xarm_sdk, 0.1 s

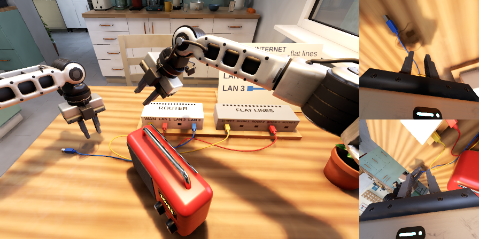R 534 153 955, 11 64 -76, -52 -62 -59, 34. L 497 336 824, -8 0 -100, 76 -65 -6, 27. Base. Camera 124 7 1223, 76 7 -65, 9 -100 0
right.set_servo_cartesian([534.2, 152.5, 954.5, -142.3, 15.6, -28.6])
right.set_gripper_position(260)
left.set_servo_cartesian([497.2, 335.7, 823.9, -176.6, 3.0, 49.7])
left.set_gripper_position(207)
base.move(0.0, 0.0, 0.0)

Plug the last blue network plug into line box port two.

right.set_servo_cartesian([510.1, 180.9, 971.1, -136.8, 6.6, -12.0])
left.set_servo_cartesian([481.6, 382.5, 818.9, -177.6, 1.0, 67.7])
base.move(-0.1, 0.0, 0.0)
